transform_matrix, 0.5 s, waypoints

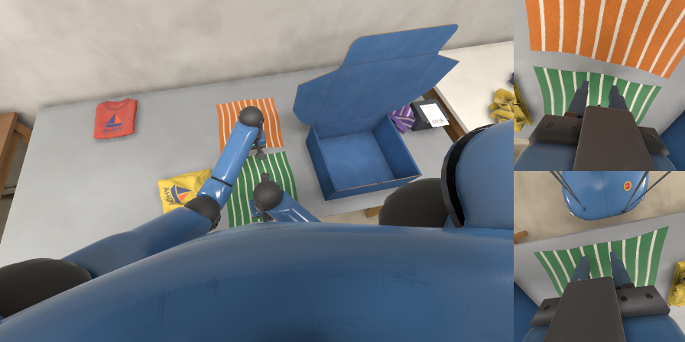R 240 -72 848, 0 -1 -100, 2 100 -1, 40. L 488 -77 849, 0 0 -100, -2 -100 0, 40. Base. Camera 88 -12 1594, 39 -8 -92, -20 -98 0
right matrix: -1.000 0.018 -0.003 0.240 0.018 1.000 -0.005 -0.072 0.003 -0.005 -1.000 0.848; gripper: 0.040
left matrix: 1.000 -0.020 -0.003 0.488 -0.020 -1.000 0.001 -0.077 -0.003 -0.001 -1.000 0.849; gripper: 0.040
base: 0.000 0.000 0.000

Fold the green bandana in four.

right matrix: -1.000 0.018 -0.003 0.237 0.018 1.000 -0.004 -0.071 0.003 -0.004 -1.000 0.814
left matrix: 1.000 -0.021 -0.001 0.488 -0.021 -1.000 -0.003 -0.078 -0.001 0.003 -1.000 0.813
